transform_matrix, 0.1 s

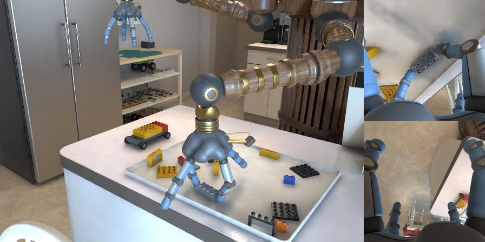R 751 -349 1233, 0 0 -100, 0 100 0, 195, tips 0 -110 179, 109 0 179, 0 109 179, -109 0 179. L 759 577 941, -6 -2 -100, -31 95 0, 74, tips 0 47 179, 146 0 158, 0 -47 179, -146 0 157. Base. Camera 1128 1309 1439, -35 -87 -35, -93 37 1
right matrix: -1.000 0.000 -0.002 0.751 0.000 1.000 -0.002 -0.349 0.002 -0.002 -1.000 1.233; gripper: 0.195; thumb: 0.000 -0.110 0.179; index: 0.109 0.000 0.179; middle: 0.000 0.109 0.179; ring: -0.109 0.000 0.179
left matrix: -0.950 -0.307 -0.061 0.759 -0.307 0.952 -0.015 0.577 0.063 0.004 -0.998 0.941; gripper: 0.074; thumb: 0.000 0.047 0.179; index: 0.146 0.000 0.158; middle: 0.000 -0.047 0.179; ring: -0.146 0.000 0.157
base: 0.000 0.000 0.000

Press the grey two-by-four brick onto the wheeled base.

right matrix: -1.000 0.000 -0.003 0.752 0.000 1.000 -0.001 -0.349 0.003 -0.001 -1.000 1.233
left matrix: -0.950 -0.307 -0.061 0.759 -0.307 0.952 -0.015 0.577 0.062 0.004 -0.998 0.942; gripper: 0.059; thumb: 0.000 0.037 0.179; index: 0.145 0.000 0.158; middle: 0.000 -0.038 0.179
